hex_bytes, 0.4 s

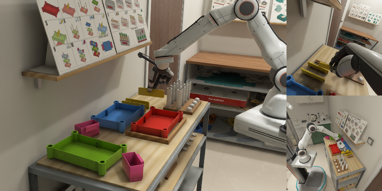R 60 522 1714, -29 93 24, 36 -13 93, 0, tips 21 57 176, 34 77 178, 9 79 177, -14 59 81, -31 59 73. Base. Camera 667, 1 31 95, 100 -3 0

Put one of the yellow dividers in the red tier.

6413F16378117DC87CFFF800800800800800800800800800800800800800800800800800800
